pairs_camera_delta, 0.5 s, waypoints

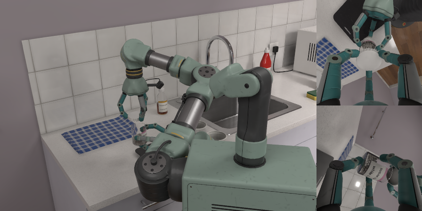R -66 125 1295, -97 -7 24, -3 -92 -40, 52, tips 0 -26 146, 32 18 146, -35 19 146. L -78 34 1257, 4 92 39, 49 32 -81, 55, tips 0 32 146, 29 -17 146, -34 -20 146. Camera 735, -4 -92 -39

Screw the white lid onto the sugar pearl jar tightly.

R: position x=+0 y=+0 z=+0 rotation rx=+0.1 ry=+0.0 rz=+0.0 grip=-15 thumb thumb_x=+0 thumb_y=+9 thumb_z=-3 index index_x=-14 index_y=-7 index_z=-4 middle middle_x=+14 middle_y=-7 middle_z=-3 | L: position x=+5 y=-1 z=+1 rotation rx=+0.2 ry=-0.9 rz=-0.7 grip=-15 thumb thumb_x=+0 thumb_y=-30 thumb_z=-14 index index_x=-37 index_y=+19 index_z=-21 middle middle_x=+39 middle_y=+23 middle_z=-21
